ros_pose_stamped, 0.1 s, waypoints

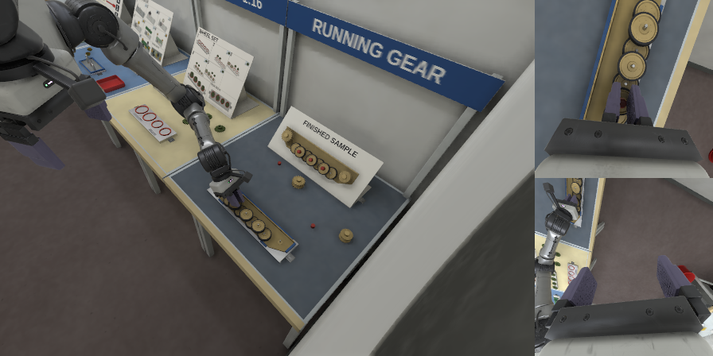R 496 37 537, 2 6 -100, 51 -86 -5, 94. L 477 339 64, 53 7 -84, 14 -99 0, 14. Base. Camera 894 21 799, -44 48 -76, 70 71 5
right_pose: {position: {x: 0.4957, y: 0.0375, z: 0.5370}, orientation: {x: -0.964, y: -0.264, z: -0.016, w: 0.028}}
right_gripper: {position: 0.0940}
left_pose: {position: {x: 0.4766, y: 0.3387, z: 0.0639}, orientation: {x: -0.958, y: -0.066, z: -0.280, w: 0.018}}
left_gripper: {position: 0.0138}
base: {forward: 0.0000, left: 0.0000, turn_left: 0.000}

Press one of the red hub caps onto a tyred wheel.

right_pose: {position: {x: 0.4960, y: 0.0373, z: 0.5372}, orientation: {x: -0.964, y: -0.264, z: -0.016, w: 0.028}}
left_pose: {position: {x: 0.4767, y: 0.3388, z: 0.0639}, orientation: {x: -0.957, y: -0.069, z: -0.280, w: 0.019}}
left_gripper: {position: 0.0248}
base: {forward: -0.0003, left: -0.0001, turn_left: 0.000}
